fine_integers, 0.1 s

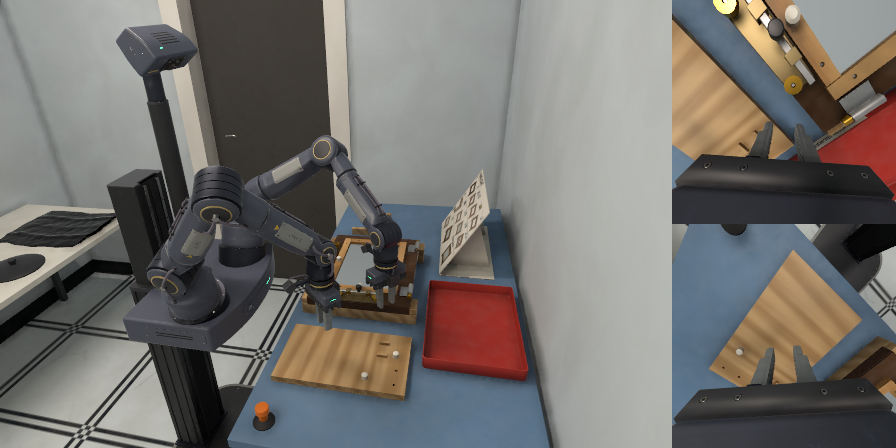R 412 -119 152, 0 1 -100, -70 72 0, 26. L 553 49 113, 0 0 -100, 71 70 0, 31. Base. Camera 698 -1006 907, -23 86 -45, 97 23 -5
41225,-11905,15154,-11823,29071,81,2594,55336,4892,11320,-12167,-28922,-54,3089,0,0,0

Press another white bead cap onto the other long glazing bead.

41220,-12002,15119,-11822,29095,12,2594,57223,-448,10741,-12177,-28975,-27,3089,1,-9,-2
